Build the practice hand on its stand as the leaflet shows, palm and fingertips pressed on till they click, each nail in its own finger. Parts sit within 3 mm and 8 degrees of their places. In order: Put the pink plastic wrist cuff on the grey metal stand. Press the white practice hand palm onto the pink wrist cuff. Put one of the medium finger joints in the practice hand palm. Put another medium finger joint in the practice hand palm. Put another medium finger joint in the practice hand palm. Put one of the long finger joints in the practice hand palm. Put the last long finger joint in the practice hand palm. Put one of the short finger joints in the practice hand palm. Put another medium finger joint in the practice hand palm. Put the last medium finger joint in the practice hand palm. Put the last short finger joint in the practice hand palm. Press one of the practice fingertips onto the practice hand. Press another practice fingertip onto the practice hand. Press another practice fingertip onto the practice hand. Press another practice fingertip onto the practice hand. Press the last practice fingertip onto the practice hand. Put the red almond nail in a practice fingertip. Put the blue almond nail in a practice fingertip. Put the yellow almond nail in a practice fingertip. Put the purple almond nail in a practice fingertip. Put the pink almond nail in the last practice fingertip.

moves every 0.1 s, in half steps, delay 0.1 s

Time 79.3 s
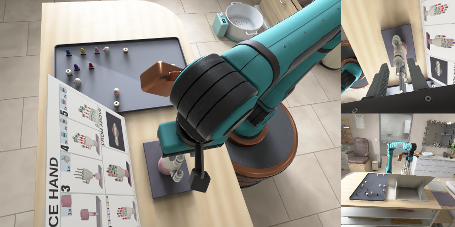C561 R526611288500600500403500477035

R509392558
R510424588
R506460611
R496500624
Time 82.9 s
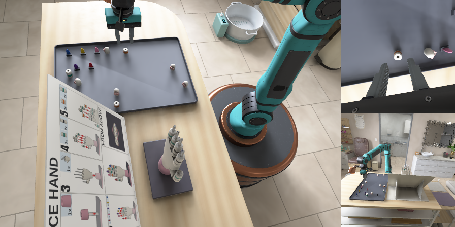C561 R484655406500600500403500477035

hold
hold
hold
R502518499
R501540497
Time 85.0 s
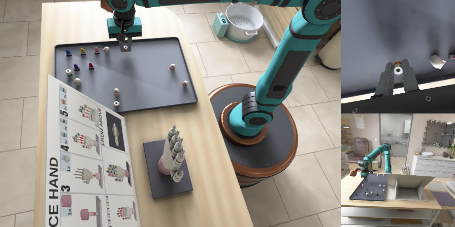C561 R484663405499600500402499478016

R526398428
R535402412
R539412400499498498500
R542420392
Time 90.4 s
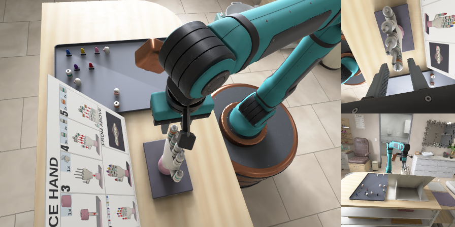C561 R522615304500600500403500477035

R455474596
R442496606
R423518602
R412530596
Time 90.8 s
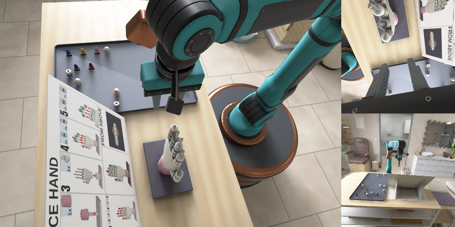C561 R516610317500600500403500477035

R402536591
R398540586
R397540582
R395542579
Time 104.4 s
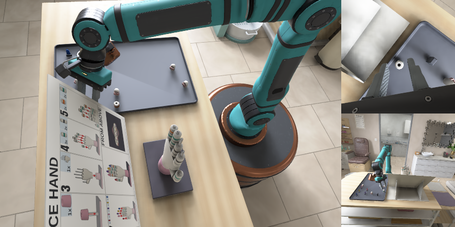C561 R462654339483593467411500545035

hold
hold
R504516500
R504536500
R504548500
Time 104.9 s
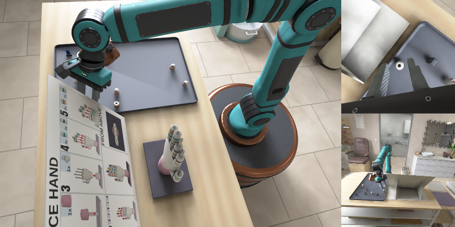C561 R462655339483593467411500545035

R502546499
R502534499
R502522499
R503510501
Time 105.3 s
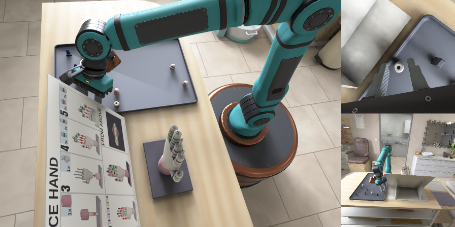C561 R462664339483593467411500545035

hold
hold
R502498499500500500474
hold
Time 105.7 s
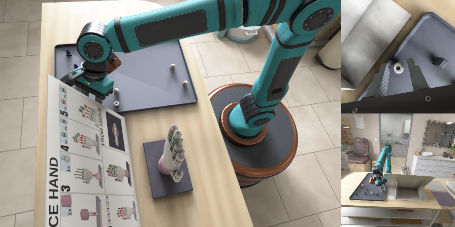C561 R462665339483593467411500545035

hold
hold
R500494500
R503476501
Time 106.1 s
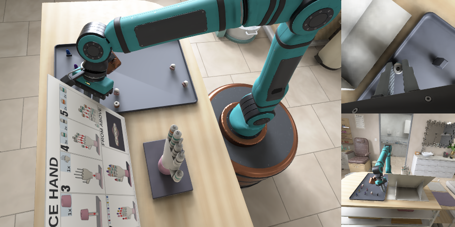C561 R462665339483593467411500545016

R503452503
R512426508
R522410513
R535416519
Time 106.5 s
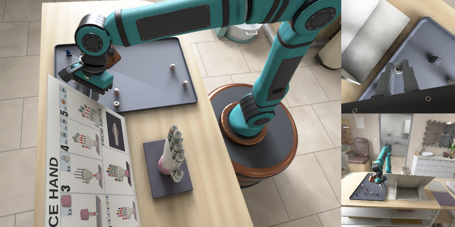C561 R463657340483593467411500545016

R548428518
R562434500504496499500
R576428475506490498500
R586418450511480496500
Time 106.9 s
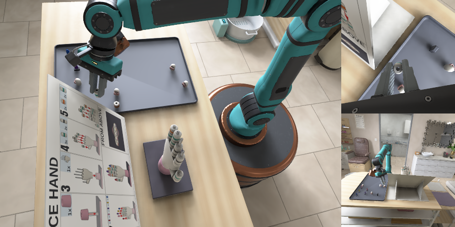C561 R471644342484593467410500545016

R589414436511472496500
R590412427511466496500
R589412423509462496500
R588412422507462497500
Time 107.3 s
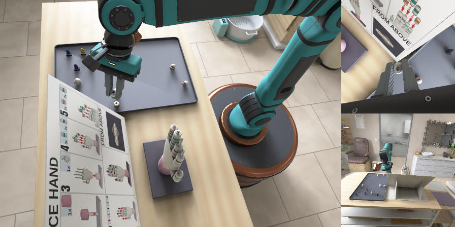C561 R486630331490595472405499530016

R585412419503462497500
R584414417499464498500
R583414415497464499500
R587414413493462498500
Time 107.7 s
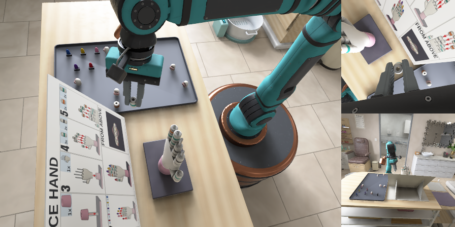C561 R500616318497596473400499509016

R587414413489462498500
R586420412486464497500
R583428415486468497500
R575444422487476499500
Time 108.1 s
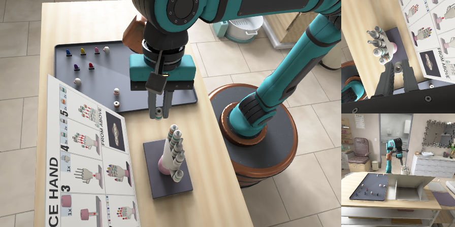C561 R515602303504595468401500487016

R563462435489484498500
R543486456493492498500
R526504473
R511512489
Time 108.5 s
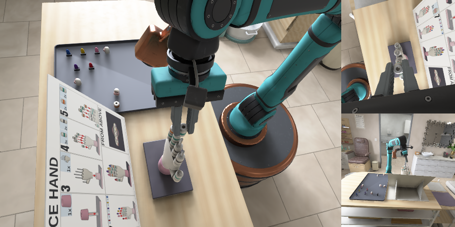C561 R525596293508593464402500478016

hold
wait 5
R501498504
hold
hold
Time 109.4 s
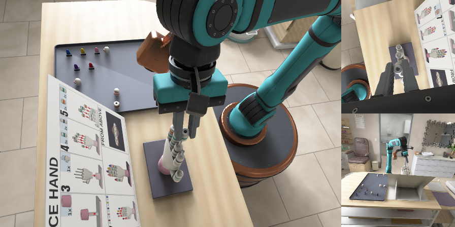C561 R525598292508593463402500478016

hold
R503502501
R503510501
R503518501
R503526501501498502500
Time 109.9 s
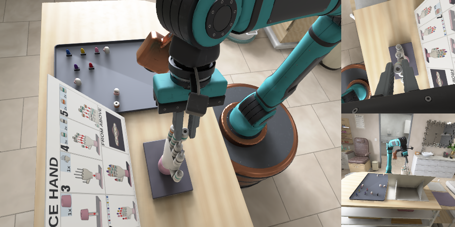C561 R525598292508593463402500478016

R503538501
R503546501
R503544501
R501534502
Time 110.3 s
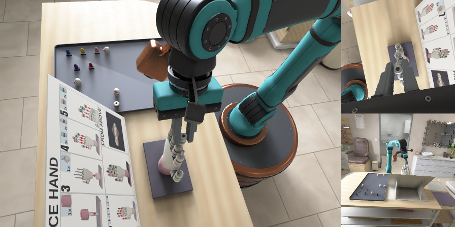C561 R525605292508593464403499477016

hold
hold
R503500501
hold
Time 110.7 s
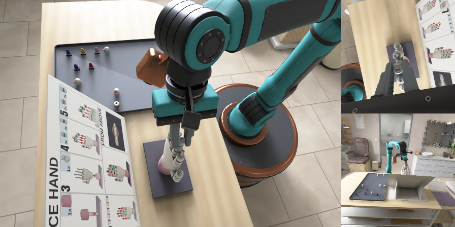C561 R525609292508593464403499477016

hold
R501498502500500500519
hold
hold
hold
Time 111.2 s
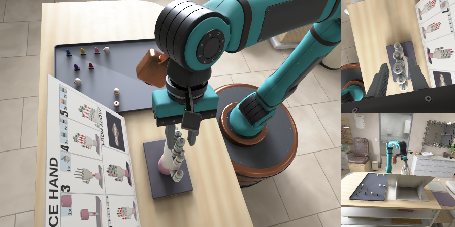C561 R525609292508593464403499477035

R503486503
R502470506
R504454522
R504450545500498500500
R501466570503494501500
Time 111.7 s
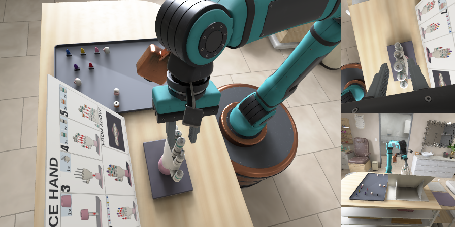C561 R525605293508593464403499477035

R490492587505492502500
R473522592506488504500
R454548592508486503500
R439564587508484503500
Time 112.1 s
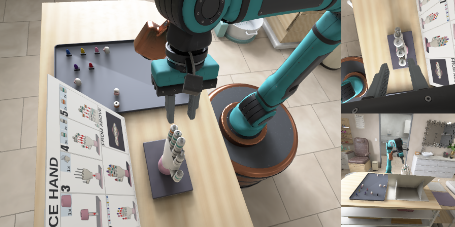C561 R523604307508594467404498472035

R429574583508484503500
R425576578508484503500
R424580576508484505500
R423580572510484505500
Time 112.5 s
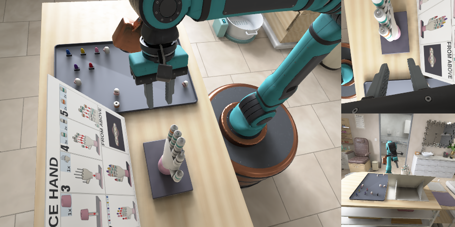C561 R512615320510595471407498464035

R424582570510484505500
R423584568510484503500
R422586566508484503500
R426586565508484503500
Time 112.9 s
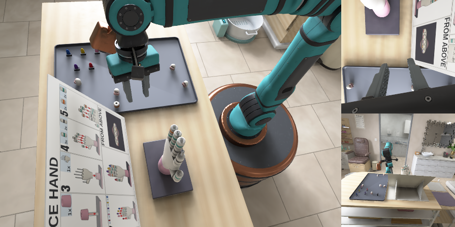C561 R497631333510597477411499454035

R429588561508484503500
R441584553507488502500
R454580541505492502500
R469564527
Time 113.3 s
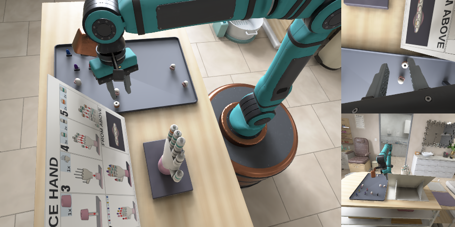C561 R486644342511598481415500447035

R486548514
R496530506
hold
R503504501500500500500
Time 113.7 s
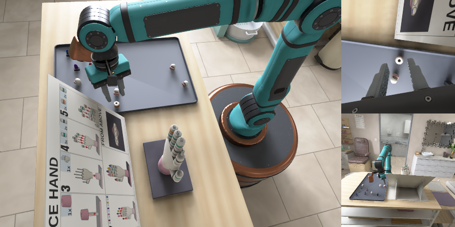C561 R482654345511598483416500445035

hold
hold
R500518500
R500538500
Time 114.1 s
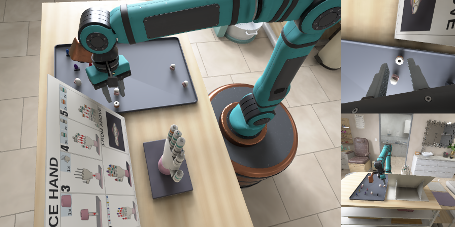C561 R482655345511598483416500445035

R502554499
R502552499
R502540499
R502524499
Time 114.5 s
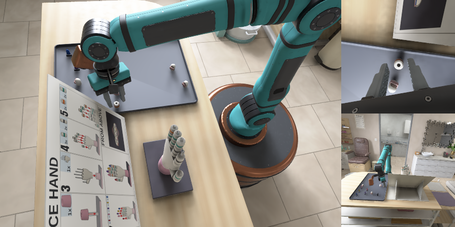C561 R482663345511598483416500445035

R503512501
hold
hold
R502498499500500500474
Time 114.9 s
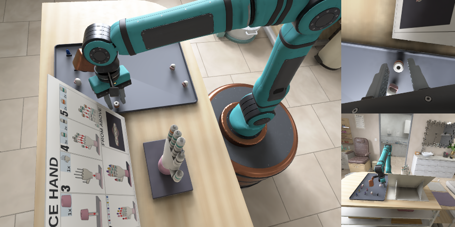C561 R482666345511598483416500445035

hold
hold
hold
R502494499
R504478499
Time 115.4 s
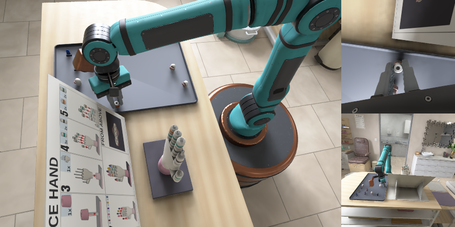C561 R482666345511598483416500445016

R507454495
R520426484500502500500
R534404472500504500500
R548392458500508500500
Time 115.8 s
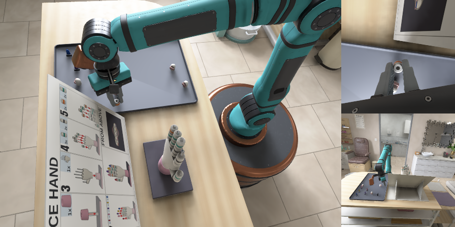C561 R483660344511598483416500446016

R555388449500512500500
R561392442500514500500
R567394440500514500500
R571398439500514500500
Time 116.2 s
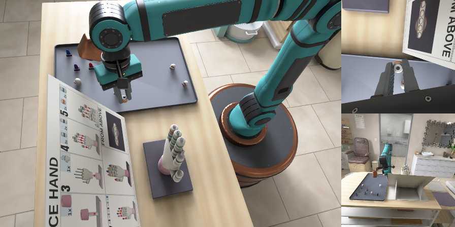C561 R492642337509598482413500451016

R572398436500514500500
R571402434499514498500
R572404432497514499500
R574406431497514499500
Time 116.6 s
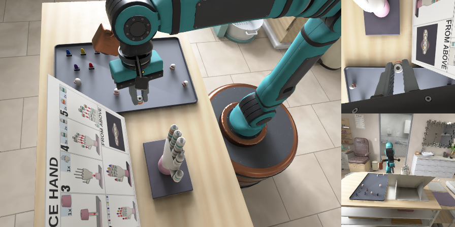C561 R503625326507598482409499459016

R574406431497514499500
R571406428499514498500
R567410423499514498500
R563414418500512500500
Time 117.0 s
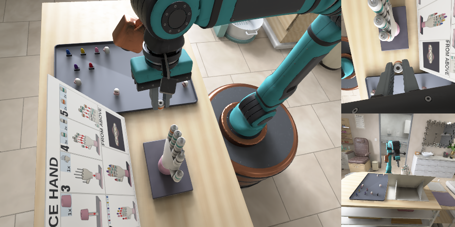C561 R516609314506598481406500467016

R557424414498512501500
R541446412497512499500
R524472412497510499500
R509506422
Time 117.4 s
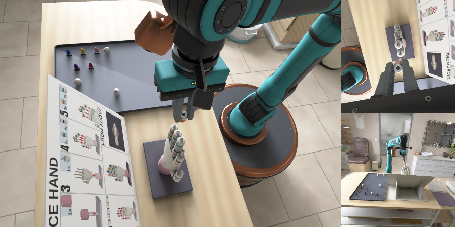C561 R526596299504598481403499474016

R501532435499504498500
R502542461
R502536482
R503520497
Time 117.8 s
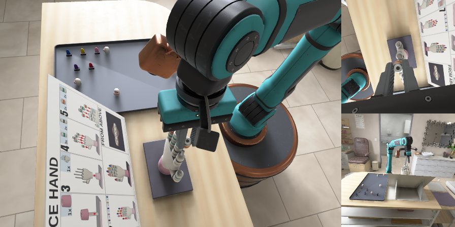C561 R526600287505598480403500477016

hold
hold
hold
R501504502
R501510502499500503500
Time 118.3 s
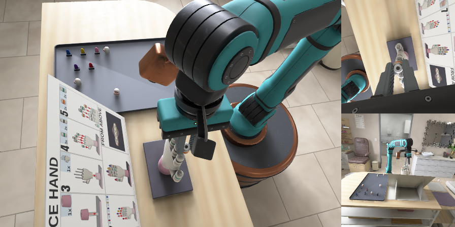C561 R527602287505598480403500478016

R501516502
R503518503
R503528503500500500500
R501536502
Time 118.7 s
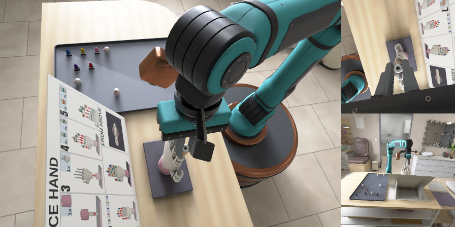C561 R526605287504598480403499478016

R501536502
R501526502
R503514501
hold
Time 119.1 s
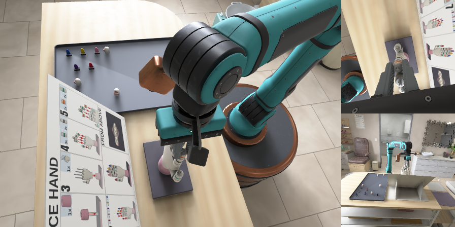C561 R526611287504598480403500478016

hold
hold
R501498502500500500520
hold
hold
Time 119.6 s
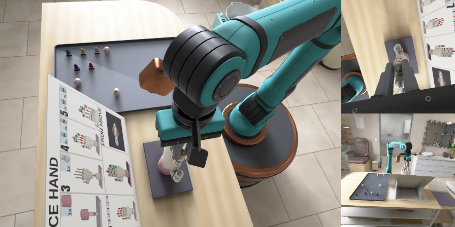C561 R526612287504598480403500478029

hold
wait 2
R503486503
R502466506
R503444518501496502500
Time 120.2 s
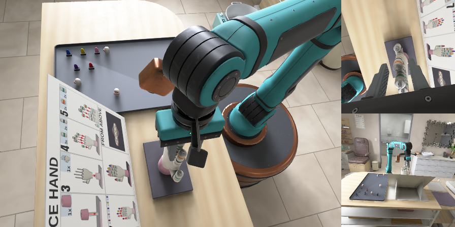C561 R526611287504598480403500478036

R501426542499490503500
R498432578498474507500
R493454612496456512500
R482488633496438519500
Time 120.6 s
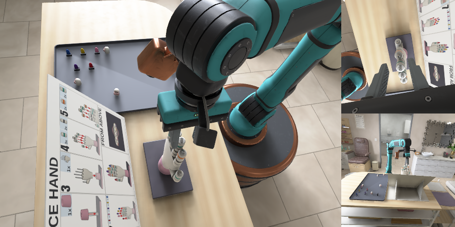C561 R526601292504598480404498472036

R468516641495428521500
R453536640496420523500
R441546636497418525500
R435552632497416527500
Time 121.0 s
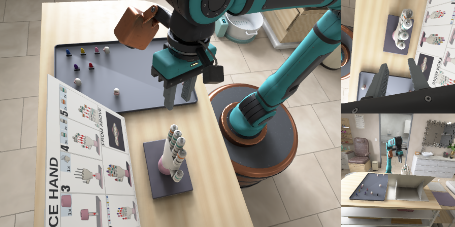C561 R521602315502597478423487437036

R432554631498416529500
R431556627500416528500
R428558626500416528500
R425562623500414528500
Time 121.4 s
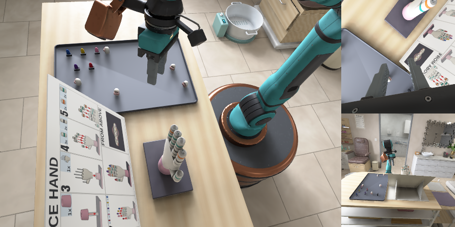C561 R510611337498597476466476409036

R425562623501414530500
R425562623502414529500
R427560622502416529500
R424562621504416528500
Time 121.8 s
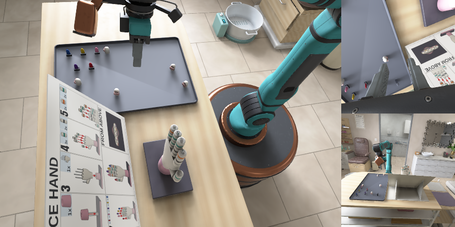C561 R496621357495596473519475405036

R423564619505418530500
R425564618505420530500
R427566618505420530500
R430568614506426528500
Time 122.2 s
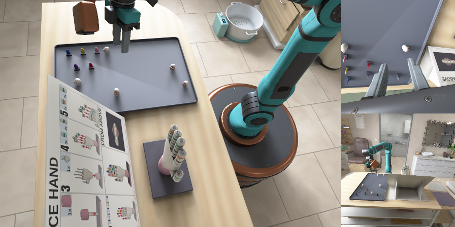C561 R481634380492596472569485430036

R432572609505436524500
R441570593505452518500
R454566575502470512500
R471558552503484507500
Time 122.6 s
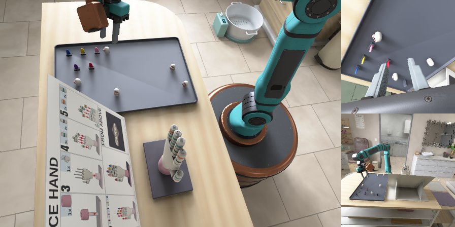C561 R471645397489595470590497457036

R485544527
R495530510
R501514502
hold
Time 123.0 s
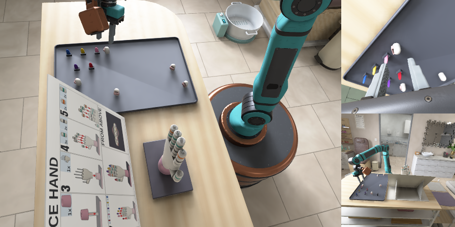C561 R466654403489595470593500463036

R502498499
hold
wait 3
R502496495
hold
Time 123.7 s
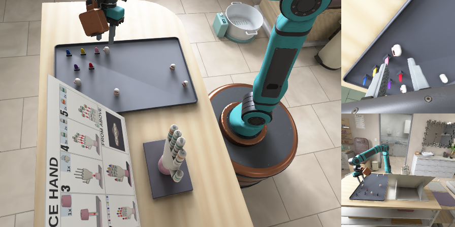C561 R466655404489595471593500463036

hold
hold
hold
R504518499
R503540497
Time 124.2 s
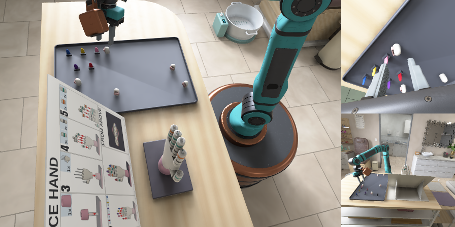C561 R466654403489595471593500463036

R501556497
R501554497
R502540499
R504526499
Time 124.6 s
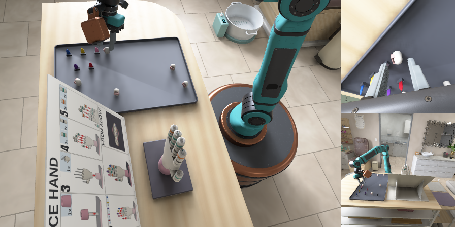C561 R466662403489595471593500463036

hold
R502502499
hold
R502498499500502500473
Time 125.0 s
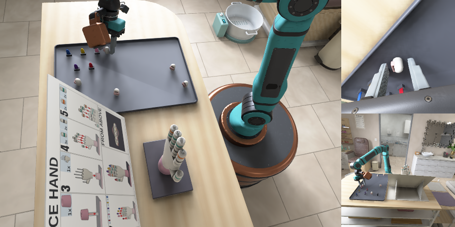C561 R466666403489595471593500463036

hold
hold
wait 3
R502494499
R502476499
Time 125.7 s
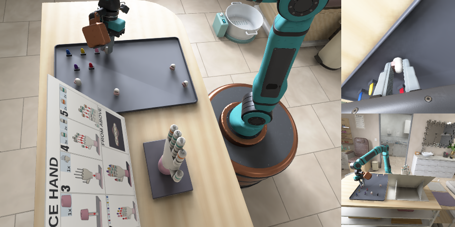C561 R466666403488595471593500462019

R503454497
R508426486
R514408469
R525402437
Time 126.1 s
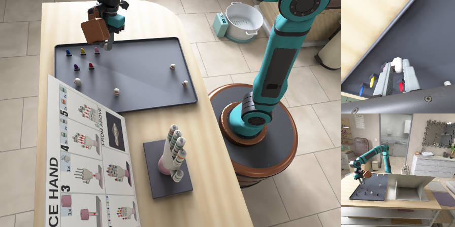C561 R466660402488595471593500462019

R538404409502502499500
R546416384503512497500
R551424376503526492500
R550436374506548487500
